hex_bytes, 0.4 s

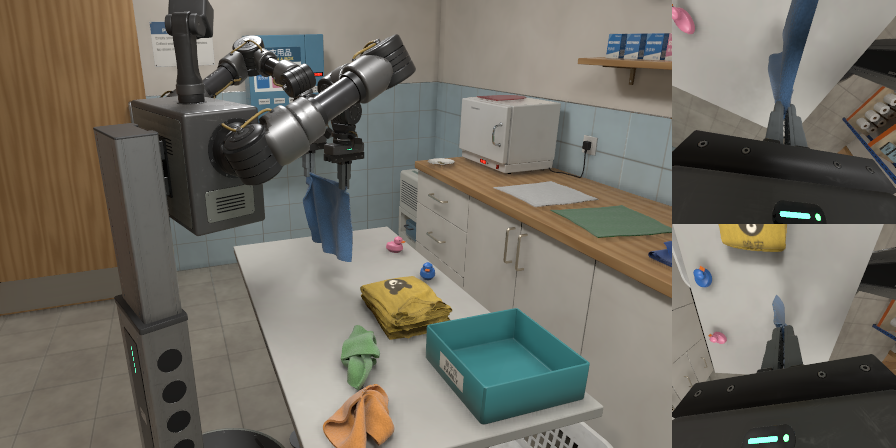R 15 406 1462, -2 100 -2, -80 -3 -60, 4. L -94 405 1609, -2 100 -2, -80 -3 -59, 4. Base. Camera 1533, -1 34 94, 100 2 0

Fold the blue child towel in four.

7FD9A18BC6998027F6FFF7F399D8C36998087F8FF9800800800
